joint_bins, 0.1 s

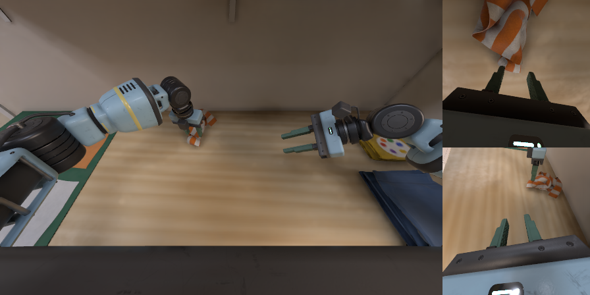R joints 91 71 -67 119 113 -47 -66, 469 -194 972, 21 77 -60, 94 1 35, 34. L joints 104 23 -83 74 75 -79 35, 625 115 858, 16 -10 -98, -28 -96 5, 48. Torso joints 405. Base. Head 0 52. Camera 190 0 1304, 62 0 -78, 0 -100 0

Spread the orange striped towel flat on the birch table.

128 128 128 128 128 128 128 78 129 122 125 121 129 121 125 111 128 128 128 128 128 128
